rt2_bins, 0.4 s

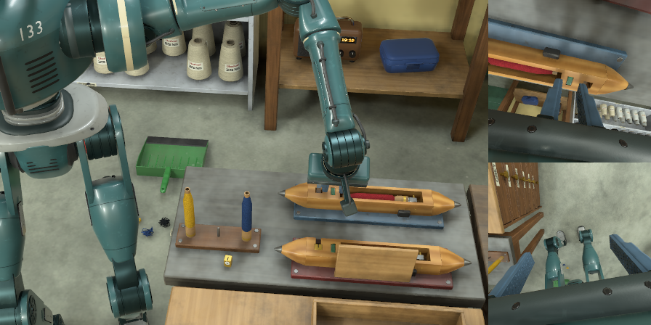R 410 -72 322, 0 0 -100, 0 -100 0, 110. L 262 579 69, -40 12 -91, -29 -96 0, 22. Base. Camera 1151 209 1083, -69 15 -71, 20 98 0

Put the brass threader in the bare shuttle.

0 128 128 128 128 128 128 0 182 96 135 122 106 121 186 128 128 128
